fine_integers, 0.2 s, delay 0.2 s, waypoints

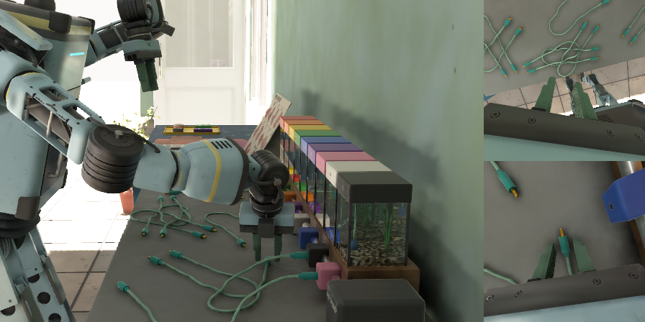R 556 -254 844, 6 33 -94, 99 -16 0, 30. L 278 144 1173, 19 -9 -98, -45 -89 0, 30. Base. Camera 419 -1527 1294, 6 98 -19, 100 -6 1
55558,-25440,84448,-22081,-18721,-3835,3009,27831,14408,117333,29944,-7114,3243,2999,0,0,0

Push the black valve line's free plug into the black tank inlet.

55645,-25464,83483,-21915,-18831,-3931,3009,27867,14434,117379,29943,-7117,3245,2999,-2,3,0
